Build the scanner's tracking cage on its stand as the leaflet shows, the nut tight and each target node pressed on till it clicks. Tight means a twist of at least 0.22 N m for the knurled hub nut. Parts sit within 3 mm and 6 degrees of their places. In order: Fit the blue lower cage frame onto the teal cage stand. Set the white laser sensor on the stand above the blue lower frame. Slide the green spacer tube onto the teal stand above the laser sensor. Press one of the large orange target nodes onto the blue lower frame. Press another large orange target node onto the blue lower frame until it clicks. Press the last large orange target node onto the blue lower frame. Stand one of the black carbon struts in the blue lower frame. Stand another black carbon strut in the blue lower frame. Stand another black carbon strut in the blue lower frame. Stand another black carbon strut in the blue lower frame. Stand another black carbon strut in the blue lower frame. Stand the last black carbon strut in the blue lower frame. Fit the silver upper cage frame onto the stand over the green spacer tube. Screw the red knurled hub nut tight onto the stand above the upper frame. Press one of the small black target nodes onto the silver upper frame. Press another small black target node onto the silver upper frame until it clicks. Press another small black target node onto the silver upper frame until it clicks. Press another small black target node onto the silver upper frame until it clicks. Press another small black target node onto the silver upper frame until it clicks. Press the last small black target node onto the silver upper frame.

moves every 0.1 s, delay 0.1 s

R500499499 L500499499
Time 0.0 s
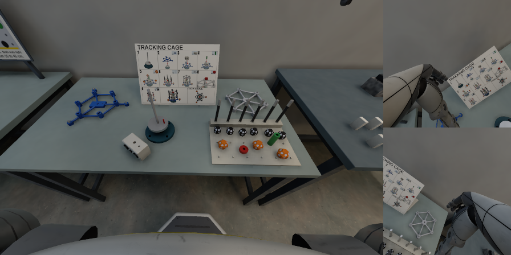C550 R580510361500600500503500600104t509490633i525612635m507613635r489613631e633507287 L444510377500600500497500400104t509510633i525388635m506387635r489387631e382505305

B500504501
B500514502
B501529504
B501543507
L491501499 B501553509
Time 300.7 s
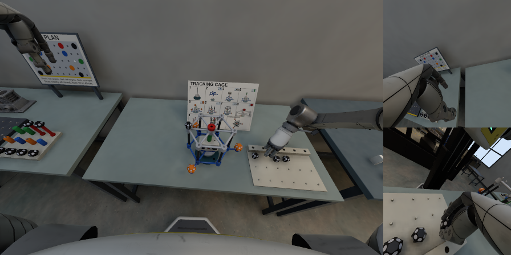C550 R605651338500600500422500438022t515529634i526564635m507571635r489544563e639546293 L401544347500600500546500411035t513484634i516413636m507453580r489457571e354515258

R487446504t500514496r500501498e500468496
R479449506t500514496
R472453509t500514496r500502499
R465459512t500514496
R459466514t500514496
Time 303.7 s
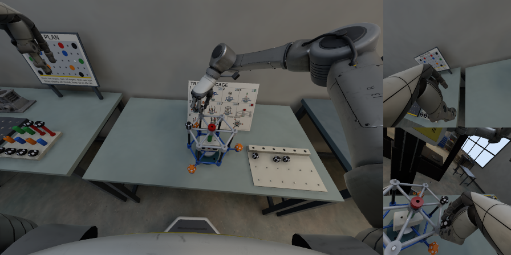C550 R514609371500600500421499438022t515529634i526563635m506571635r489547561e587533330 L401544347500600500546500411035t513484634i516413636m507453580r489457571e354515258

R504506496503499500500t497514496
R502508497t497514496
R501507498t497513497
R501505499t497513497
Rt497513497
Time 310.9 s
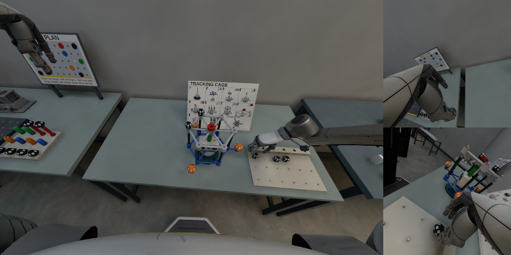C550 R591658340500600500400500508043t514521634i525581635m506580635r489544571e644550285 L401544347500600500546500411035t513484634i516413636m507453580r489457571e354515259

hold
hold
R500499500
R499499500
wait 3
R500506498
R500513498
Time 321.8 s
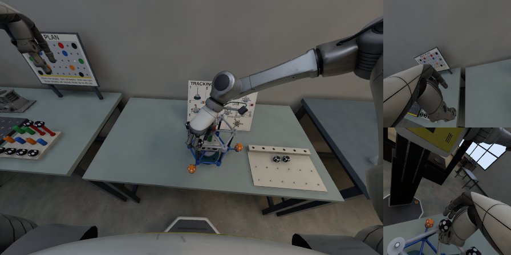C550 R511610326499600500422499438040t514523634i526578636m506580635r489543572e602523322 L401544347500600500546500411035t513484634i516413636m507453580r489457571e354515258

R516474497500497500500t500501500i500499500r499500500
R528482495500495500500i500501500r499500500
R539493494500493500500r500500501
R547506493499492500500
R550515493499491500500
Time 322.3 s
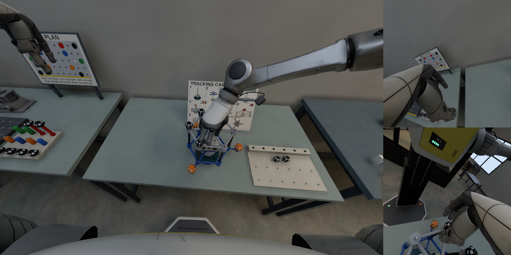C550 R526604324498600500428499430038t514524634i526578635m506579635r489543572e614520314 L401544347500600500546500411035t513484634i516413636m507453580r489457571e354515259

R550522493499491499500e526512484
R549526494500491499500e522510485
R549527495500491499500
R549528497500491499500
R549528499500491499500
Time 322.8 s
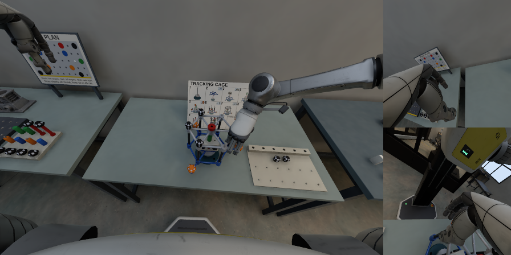C550 R551617322498600500440499420039t514524634i526578635m506579635r489543572e627527305 L401544347500600500546500411035t513484634i516413636m507453580r489457571e354515259

R549528501500491499500
R549528503500491499500
R548529505500490499500
R548529506500491498500e505512497
R548528507500491498500e503511499
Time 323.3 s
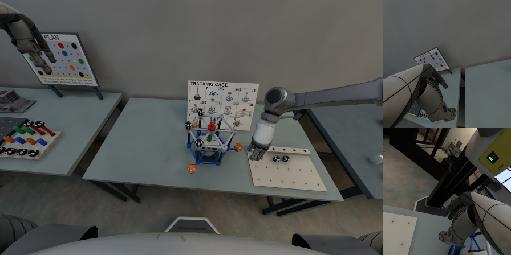C550 R575631324499600499454499411039t514524634i526578635m506579635r489543572e633534299 L401544347500600500546500411035t513484634i516413636m507453580r489457571e354515259

R547527509500491499500e502512500
R547528510501491499500
R547528511501491499500
R547528512501491499500
R546528513500491499500
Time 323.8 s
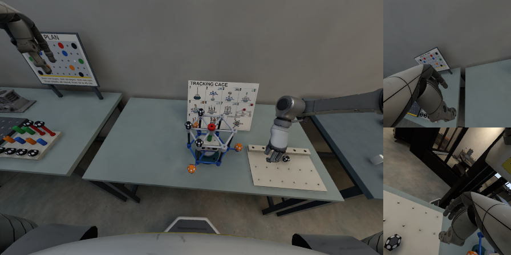C550 R600645329499600499468499405039t514524634i526578635m506579635r489543572e635541299 L401544347500600500546500411035t513484634i516413636m507453580r489457571e354515259

R545527513501491498500
R540524512501492498500
R533520510501493499500
R523514506501495499500
R514508504501497499500
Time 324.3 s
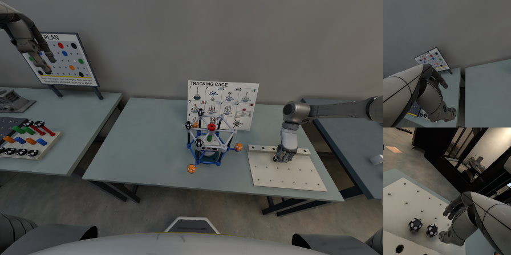C550 R618656335499600499481499402039t514524634i526578635m506579635r489543572e633550301 L401544347500600500546500411035t513484634i516413636m507453580r489457571e354515258

R508504502
R504502500500499499500
hold
hold
hold
hold
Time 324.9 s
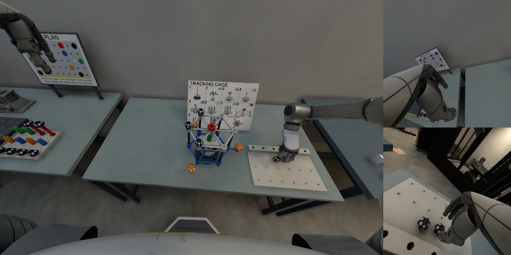C550 R620658336500600499482499402039t514524634i526578635m506579635r489543572e633551301 L401544347500600500546500411035t513484634i516413636m507453580r489457571e354515259

hold
R498499500
hold
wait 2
R500506498
R499513498501500500500
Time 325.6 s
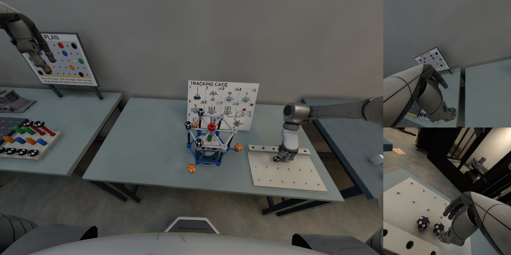C550 R620658336500600500482500402039t514524634i526578635m506579635r489543572e632552302 L401544347500600500546500411035t513484634i516413636m507453580r489457571e354515259

R499519498
R499520499
R500516499e493512506
R499511499
R500505499501499500500
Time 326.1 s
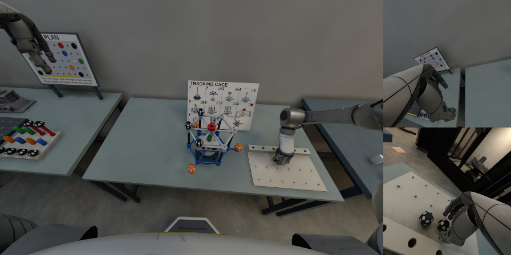C550 R620667336500600500482500402039t514524634i526578635m506579635r489543572e630558303 L401544347500600500546500411035t513484634i516413636m507453580r489457571e354515258

R500502498
R500500499
hold
hold
hold
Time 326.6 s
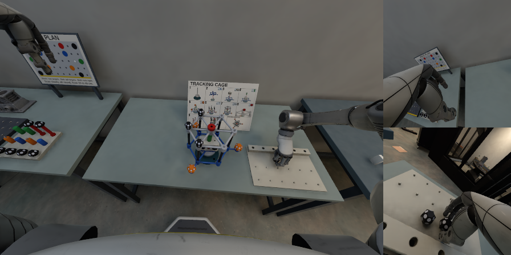C550 R620669336500600501483501401039t514524634i526578635m506579635r489543572e630558304 L401544347500600500546500411035t513484634i516413636m507453580r489457571e354515258

Rt501505500i500497500m500497500
Rt501506500i500495500m500496500
Rt501506500m500496500
Rt501505500i500495500m500496500
Rt501505500i500495500m500496500
Rt500499500i500498500m500501500
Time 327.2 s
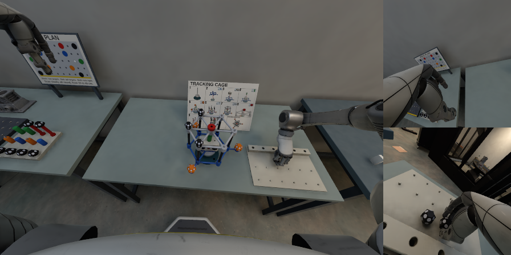C550 R620669336500600501483501401027t515530635i526573635m506574635r489543572e630558304 L401544347500600500546500411035t513484634i516413636m507453580r489457571e354515258

Rt500506498m500498499r500500499
Rt501512497i499497499m500496499r500500497
Rt501513496i499495498m500494498
Rt501511497r500500497
R500495499t501512497i499493498m500493498r500500497
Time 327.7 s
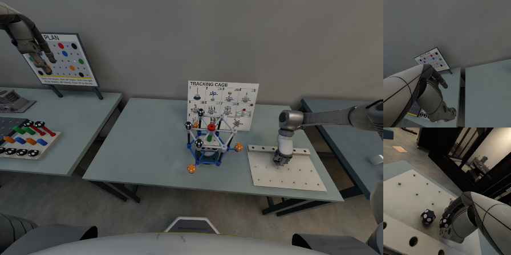C550 R620669336500600501483501401025t516532634i526572635m506574635r489543569e630558304 L401544347500600500546500411035t513484634i516413636m507453580r489457571e354515258

R499487499t501512497r500500497
R494477501500498500500t501512497r500500497
R487470505500494500500t501513497m500493498r500501497
R477465510500489500500t501514497r500501497
R468463513499484500500t501514497r500501497
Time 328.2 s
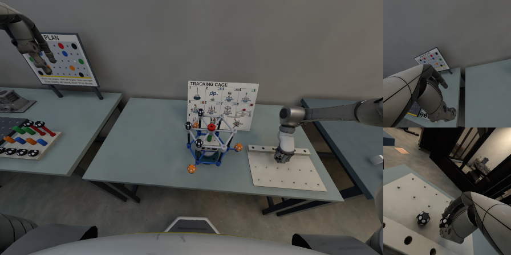C550 R616659337500600501488501401025t515532634i526572635m507574635r489544564e630550304 L401544347500600500546500411035t513484634i516413636m507453580r489457571e354515259

R462464515499481500500t501514496
R460466517499480500500t501514496r500501498
R459467517500480500500t501513496e472480523
R458469517500480500500t501513496r500502499e469480523
R458469517499480500500t500513496
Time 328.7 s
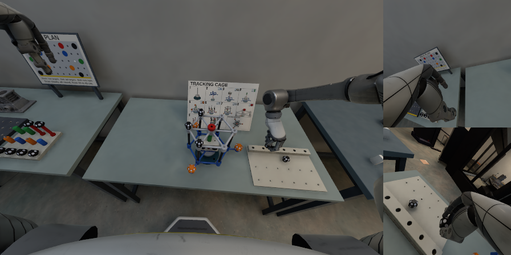C550 R596641346500600501523501403024t516532634i526572635m507574635r489545561e618538314 L401544347500600500546500411035t513484634i516413636m507453580r489457571e354515258

R458469518499479500500t500513496
R458470518500479500500t500513496
R457470518500479500500t500513496m500492497
R457470518500479500500t500513497
R458469517500480500500t500513497
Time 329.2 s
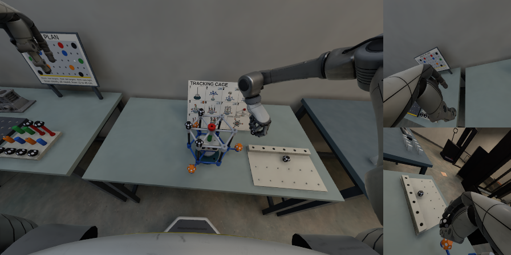C550 R574625356500600500557500418024t516532634i526572635m507574635r489547560e602529323 L401543347500600500546500411035t513484634i516413636m507453580r489457571e354515258

R459470517500480500500t500513497
R459471517500480500500t500514496m500493498
R460474516500480500500t500514496e460485510
R462476516501481500500t500514496
R465481515501482500500t500514496
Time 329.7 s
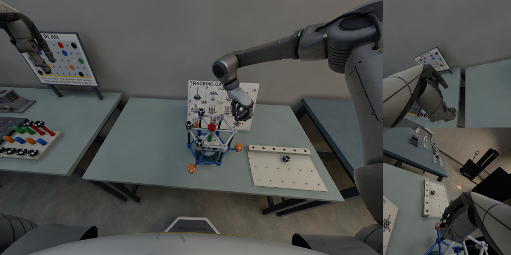C550 R553611365500600499583500444024t515532634i526571635m507574635r489547560e583521328 L401544347500600500546500411035t513484634i516413636m507453580r489457571e354515258

R469487512500484500500t500514496
R478495509500488500500t500514496
R487502505501493500500t500514496
R495505502501497500500t500514496
R499505499t500514496
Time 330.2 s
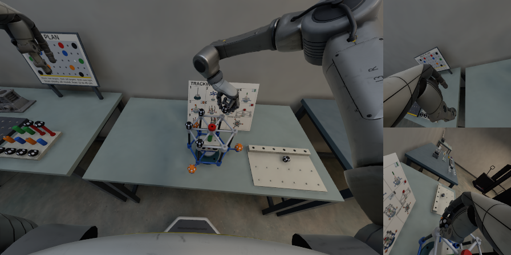C550 R540608371501600499593499463024t515532634i526571635m507574635r489547560e573521330 L401544347500600500546500411035t513484634i516413636m507453580r489457571e355515258

Rt500514496
Rt500514496
R501499499t500514496
Rt500514496
Rt500514496i499494499
Rt500513496
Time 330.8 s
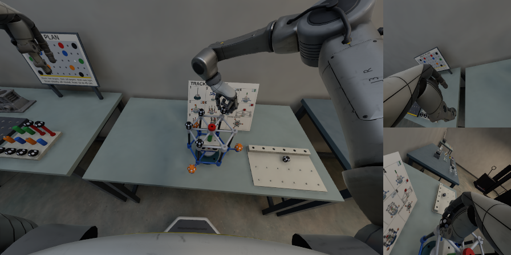C550 R540609371500600499593499463024t515532634i526571635m507574635r489547560e573521330 L401544347500600500546500411035t513484634i516413636m507453580r489457571e354515258

Rt500513496
R503499498t500513496
Rt500513496
Rt500513496
Rt500513496
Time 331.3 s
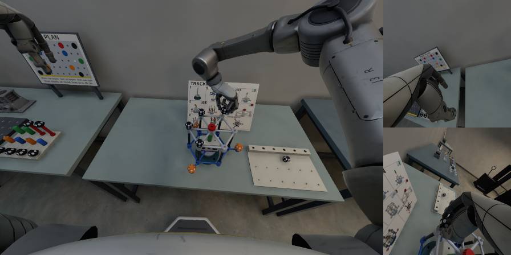C550 R541609371500600499593499463025t516532634i526572635m507574635r489547560e573521330 L401544347500600500546500411035t513484634i516413636m507453580r489457571e354515258

Rt500513496
Rt500513496
R499502497t500513496
R497505496t500513496
R497507497500500499500t500513496
R499507499t500513497m500492497
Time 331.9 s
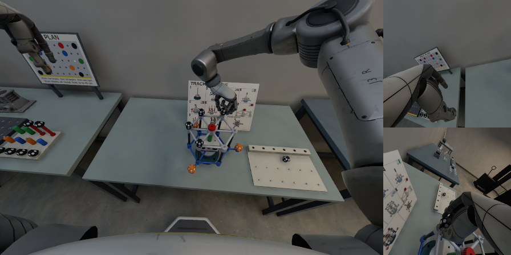C550 R539611370501600499593499463024t516532634i526572635m507574635r489547560e572522331 L401544347500600500546500411035t513484634i516413636m507453580r489457571e354515258

R501506499500500500500t500513497
R501504498t500513497
Rt500513497
Rt500514497
R501499499t500514496
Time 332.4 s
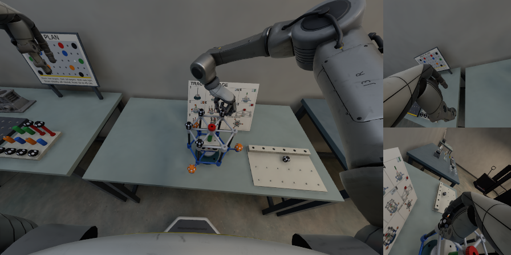C550 R539613370501600499593499463025t515532634i526571635m507573635r489547560e572524331 L401544347500600500546500411035t513484634i516413636m507453580r489457571e354515258

Rt500514496
Rt500518495i499492498m499491497
R501502499t502531488i498485495m499484494r500499501
R501505499t504542479i497479492m499478490
R501506499t504542479
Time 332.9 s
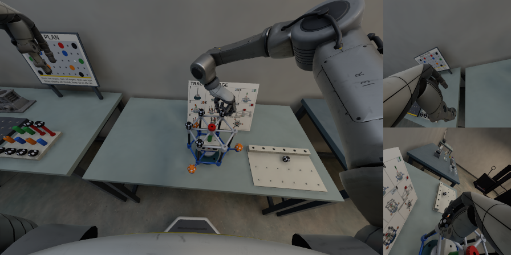C550 R539614370501600499593499463022t516533634i526570635m506573635r489546561e571524331 L401544347500600500546500411035t513484634i516413636m507453580r489457571e354515258

R501506498t504542479i496479492m499477489r500501499
R502508498t504541480m499476490
R502510498t504541480
R501511498t505542478m501478491
Rt505542478
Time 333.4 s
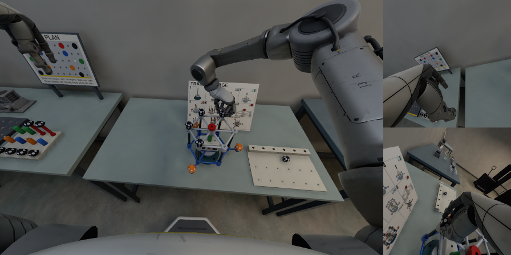C550 R539615371501600500593499463021t516534634i525570635m505573634r489547560e571525332 L401544347500600500546500411035t513484634i516413636m507453580r489457571e354515259

Rt505542478
Rt505542479
Rt505542479
Rt505542479
Rt504533486i498484495m500483494
R501507498t501512497i499494499m500494499
R501503498t500499500i499500500m500500501
R502501498i499501500m500501500
R501499498
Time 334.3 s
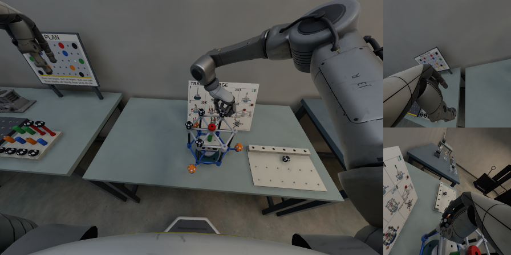C550 R539614371501600499593499463026t515532634i526572635m505575635r489547560e571525332 L401544347500600500546500411035t513484634i516413636m507453580r489457571e354515259

R501497498t500500499i500501500
Rt500498500i500503500m500502500
Rt499492500i500507500m500507500r500499503
Rt498488500i500510500m501509500r500497506
R501499499t499491500i500506500m501506500r500497507
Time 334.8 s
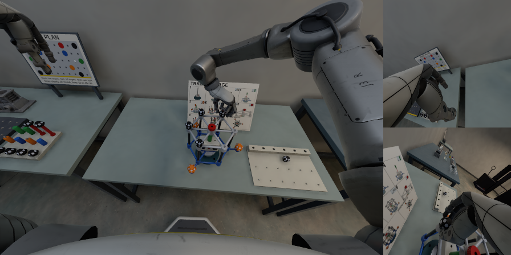C550 R539614370501600499593499463040t514524634i526579635m506582635r489545563e572525332 L401544347500600500546500411035t513484634i516413636m507453580r489457571e354515258

Rt499496500i500501500m501501500r500498507
R501498499m501498500
R501491498t500501500m500497500r500500503
R503483497
R508476496500499500500
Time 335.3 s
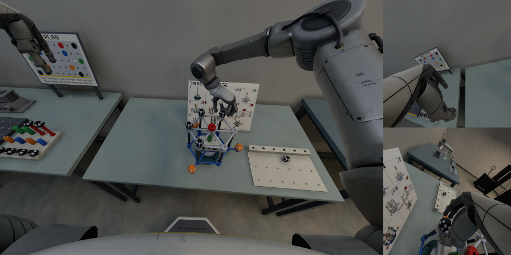C550 R540611370501600499593499463044t514521634i526581635m507581635r489543571e572522331 L401544347500600500546500411035t513484634i516413636m507453580r489457571e354515258

R516475494
R526483490500498500500
R536495487500498500500
R543508485500497500500e532495490
R546518483500497500500e533500490
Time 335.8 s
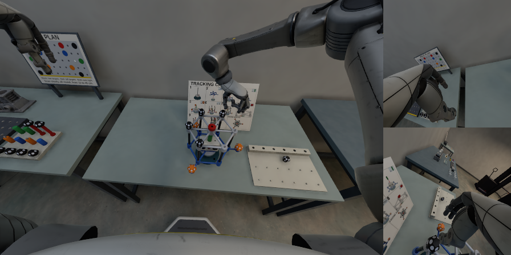C550 R554605365501600500594499467044t514521634i526580635m506581635r489543571e586515326 L401544347500600500546500411035t513484634i516413636m507453580r489457571e354515258

R546524483499497500500e533505490
R545526483499497500500
R545529483500497500500
R545529483500497500500
R545529484500497500500
